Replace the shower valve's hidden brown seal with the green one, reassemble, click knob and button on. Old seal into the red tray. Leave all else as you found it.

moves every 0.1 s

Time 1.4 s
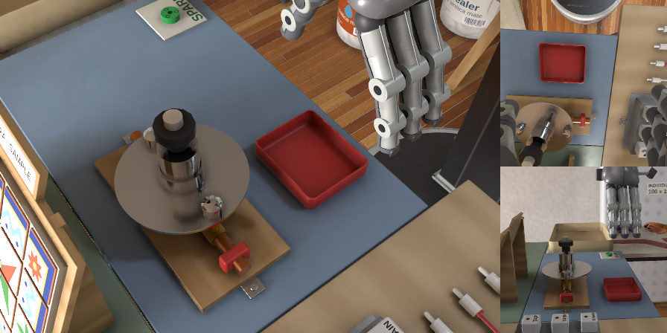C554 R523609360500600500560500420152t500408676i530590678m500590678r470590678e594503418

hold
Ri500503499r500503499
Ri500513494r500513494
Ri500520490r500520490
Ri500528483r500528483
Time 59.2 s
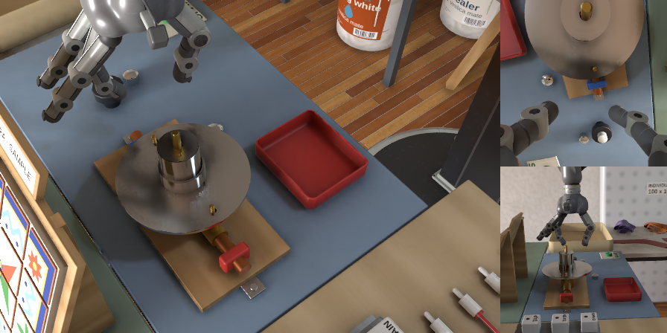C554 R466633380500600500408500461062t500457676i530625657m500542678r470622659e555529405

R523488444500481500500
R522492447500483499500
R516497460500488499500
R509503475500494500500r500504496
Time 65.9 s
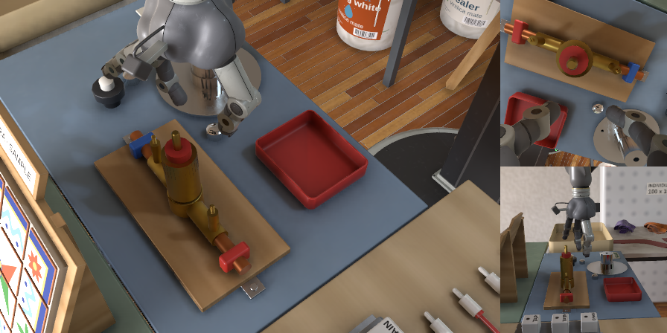C554 R481635370500600501424500565056t500459676i530625657m500538678r470624657e569525390

R485492466499531500500
R485499475500523500500
R489507484500513500500
R494514493499506500500
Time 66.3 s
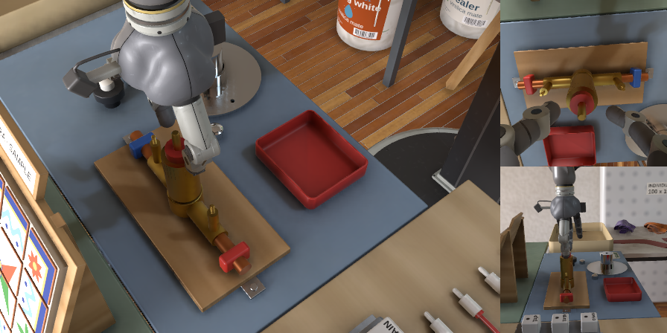C554 R476634358501600501452500588056t500459676i530625657m500538678r470624657e566533382

R498518499t500504500m500496500
R500519501t500512500m500489500
R500517500t500508499i500498502m500488498r500498502
R500510500t500502500i500500499m500498500r500501500
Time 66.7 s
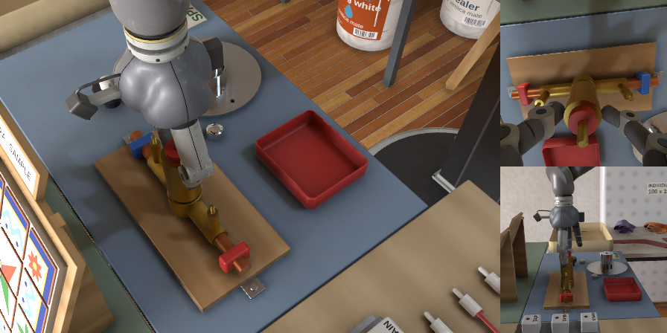C554 R475642358501600500453500588041t500466676i530625657m500530678r470624657e564537381

Rt500504499i500499500m500496499
Rt500517495i500498502m500477493r500497503
Rt500529490i500497503m500460483r500493506
R500500500t500533487i500494504m500454477r500490508
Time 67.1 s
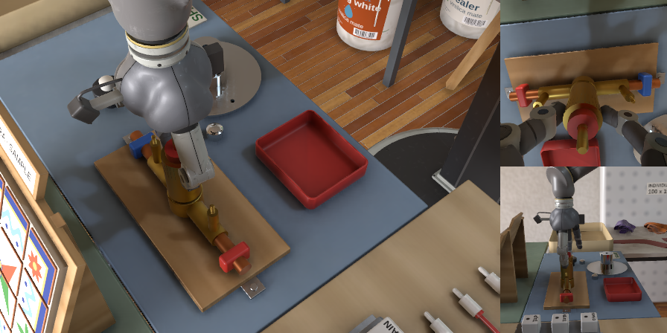C554 R475643358500600500453500588037t500468675i530620661m500528677r470621660e563537381

Rt500531487i500492506r500491507
Rt500531488i500492506m500455478r500494505
Rt500530489i500492505m500457480r500497502
R500500500500496500500t500529489i500492505m500458480
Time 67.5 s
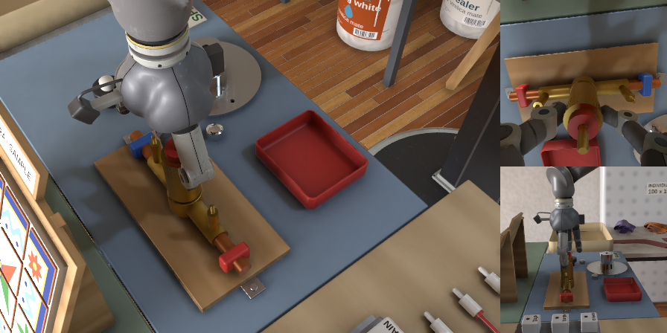C554 R475643358500600500453500588036t500469675i530610668m500528677r470610669e564537381

R500500500500477500500t500528489i500494504m500458481r500498501
R499500500500457500500i500493504m500459481r500497502
R499500500500448500500t500528490r500496502
R499500500500446500500i500497501r500496502
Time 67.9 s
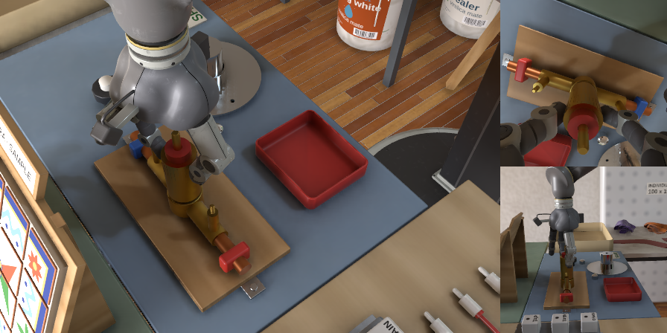C554 R475643358500600500414500551036t500469675i530602674m500528677r470606671e561535385

R499500500499446500500i500497501
R500500500499447500500i500497501r500496502
R500500500500447500500i500495502m500459482r500495502
R500500500500447500500
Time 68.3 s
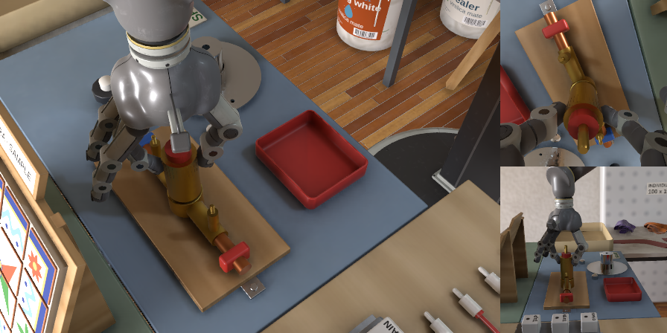C554 R475643358500600500404500471036t500469675i530598675m500528677r470601674e558533392

R500500500500447500500t500527490i500497501r500496502
R500500499500447500500m500460482r500495502e494499510
R500500499500447499500
R500500499500447500500
